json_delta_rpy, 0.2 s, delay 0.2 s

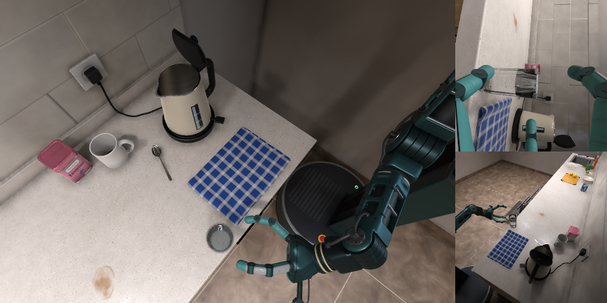R 212 579 120, 84 52 -13, 36 -36 86, 117, tips 0 -67 153, 58 33 153, -58 33 153. Camera 225 638 723, 28 -33 -90, -76 -65 0

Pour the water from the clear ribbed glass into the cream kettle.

{"arm": {"position": {"x": -0.1, "y": 0.2, "z": -13.2}, "grip": 0.80}}
